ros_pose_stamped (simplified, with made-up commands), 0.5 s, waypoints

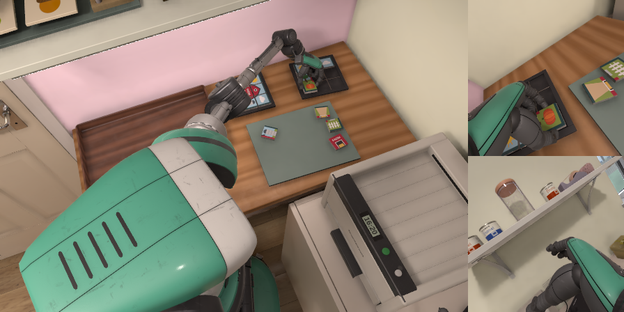R 518 -148 378, 60 78 -15, 79 -56 26, 96, tips 15 -12 123, 21 106 124, 4 106 125, -13 107 122, -28 104 102. L 387 701 34, -4 -24 -97, -98 -17 8, 28, tips 15 -17 124, 15 -74 125, 6 -45 63, -10 -43 55, -22 -42 51. Base. Camera 152 -181 1096, -4 50 -87, 100 -4 -7
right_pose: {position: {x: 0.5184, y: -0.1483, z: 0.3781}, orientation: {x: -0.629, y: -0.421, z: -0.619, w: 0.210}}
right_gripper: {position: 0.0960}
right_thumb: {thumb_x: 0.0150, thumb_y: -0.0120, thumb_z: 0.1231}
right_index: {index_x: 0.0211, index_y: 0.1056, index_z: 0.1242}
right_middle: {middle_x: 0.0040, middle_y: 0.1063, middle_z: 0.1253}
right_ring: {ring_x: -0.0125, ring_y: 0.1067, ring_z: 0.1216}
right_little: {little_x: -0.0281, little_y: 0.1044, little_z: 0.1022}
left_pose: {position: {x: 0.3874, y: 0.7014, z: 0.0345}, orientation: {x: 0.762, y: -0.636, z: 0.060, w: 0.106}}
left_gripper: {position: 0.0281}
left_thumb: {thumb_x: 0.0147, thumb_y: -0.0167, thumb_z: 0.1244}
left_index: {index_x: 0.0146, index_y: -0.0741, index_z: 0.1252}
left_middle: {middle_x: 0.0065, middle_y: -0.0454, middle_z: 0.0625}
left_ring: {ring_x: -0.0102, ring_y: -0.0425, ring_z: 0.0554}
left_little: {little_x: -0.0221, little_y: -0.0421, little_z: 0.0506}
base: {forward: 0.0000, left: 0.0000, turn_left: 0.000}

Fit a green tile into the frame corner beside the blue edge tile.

right_pose: {position: {x: 0.5175, y: -0.1483, z: 0.3785}, orientation: {x: -0.629, y: -0.421, z: -0.619, w: 0.210}}
right_thumb: {thumb_x: 0.0149, thumb_y: -0.0120, thumb_z: 0.1231}
left_pose: {position: {x: 0.3870, y: 0.7016, z: 0.0277}, orientation: {x: 0.762, y: -0.636, z: 0.060, w: 0.109}}
left_gripper: {position: 0.0127}
left_thumb: {thumb_x: 0.0157, thumb_y: -0.0311, thumb_z: 0.1224}
left_index: {index_x: 0.0162, index_y: -0.0604, index_z: 0.1226}
left_middle: {middle_x: 0.0065, middle_y: -0.0454, middle_z: 0.0624}
left_ring: {ring_x: -0.0106, ring_y: -0.0420, ring_z: 0.0558}
left_little: {little_x: -0.0217, little_y: -0.0421, little_z: 0.0505}
base: {forward: 0.0000, left: -0.0001, turn_left: 0.000}
